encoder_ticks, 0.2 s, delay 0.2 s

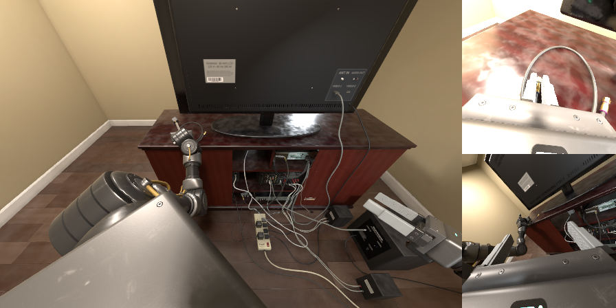R joints 36 26 -16 123 -62 -1 -85, 493 -48 836, 25 97 -7, 87 -25 -43, 110. L joints 24 16 48 93 32 -54 -29, 444 800 648, 36 81 -47, 90 -44 -6, 11. Torso joints 575. Head 45 41. Camera 110 59 1160, 53 53 -66, 70 -71 0
2462,2345,1870,3445,1347,2038,1085,110,2323,2234,2590,3104,2407,1439,1717,11,575,2556,2518

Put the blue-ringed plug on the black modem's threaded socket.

2462,2345,1870,3445,1347,2038,1085,110,2304,2292,2423,3048,2631,1483,1543,0,575,2558,2518
